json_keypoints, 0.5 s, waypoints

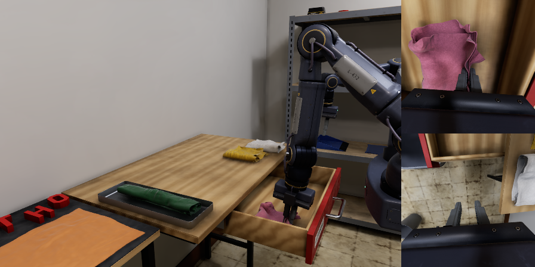R 387 -327 898, 8 0 -100, 100 2 8, 28. L 372 184 725, 14 0 -99, -99 5 -14, 5. Base. Camera 147 1035 1219, 52 -82 -24, -85 -53 -3
{"right": {"points": [376.6, -327.1, 1017.3, 363.0, -327.4, 895.7, 410.6, -326.3, 899.8]}, "left": {"points": [355.7, 184.5, 843.4, 359.8, 184.6, 722.9, 384.5, 183.4, 726.3]}, "base": [0.0, 0.0, 0.000]}

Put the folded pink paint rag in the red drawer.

{"right": {"points": [377.1, -326.6, 1017.4, 363.4, -327.0, 895.8, 411.0, -325.8, 899.9]}, "left": {"points": [353.2, 195.6, 839.7, 354.8, 195.8, 719.0, 380.2, 194.6, 722.1]}, "base": [0.0, 0.1, 0.000]}
